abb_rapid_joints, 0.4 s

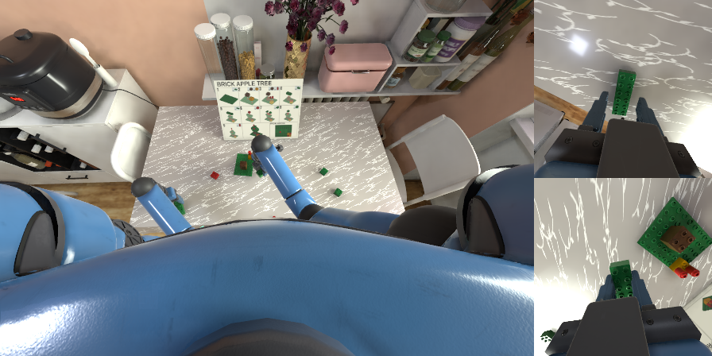R joints -31 13 88 0 -101 -98, 453 5 73, 0 0 -100, 78 63 0, 31. L joints 41 -8 108 0 -100 -18, 309 417 50, 0 0 -100, 40 -92 0, 52. Torso joints 726. Base. Camera 88 -2 857, 38 -1 -92, -3 -100 0
T_ROB_R: MoveAbsJ [-30.7,12.5,88.1,-0.2,-100.7,-98.5], vmax, fine, tool0;
T_ROB_R: g_MoveTo 30.6;
T_ROB_L: MoveAbsJ [41.3,-8.2,108.0,0.0,-99.6,-17.8], vmax, fine, tool0;
T_ROB_L: g_MoveTo 51.5;
Set_torso [726.4];
Set_base [0.0,0.0,0.0];

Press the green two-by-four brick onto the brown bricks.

T_ROB_R: MoveAbsJ [-33.3,19.1,80.1,0.0,-99.2,-112.9], vmax, fine, tool0;
T_ROB_R: g_MoveTo 0.3;
